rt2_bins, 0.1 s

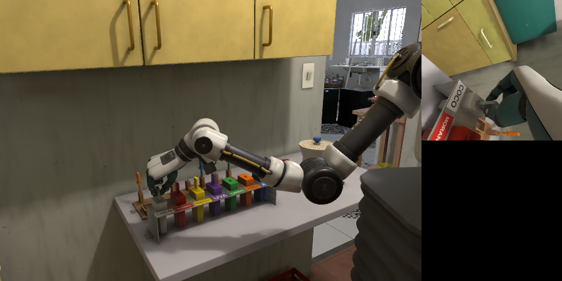R 638 -265 133, 27 -35 -90, 90 43 10, 0, tips 14 37 124, 16 55 126, 7 45 63, -10 43 56, -22 42 51. Base. Camera 465 527 517, 2 -96 -28, -100 -1 -3

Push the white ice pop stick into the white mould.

0 128 128 130 128 128 128 252 128 126 128 128 130 128 128 128 128 128 128 128 128 128 128 128 128 128
